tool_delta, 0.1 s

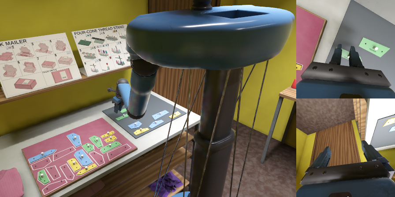R 455 674 1395, -29 82 49, -86 0 -52, 94. L -225 779 1319, -24 96 17, 59 1 80, 26. Base. Camera 846, -1 46 89, 100 2 0

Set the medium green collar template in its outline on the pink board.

L509561502494504515500 B500500500
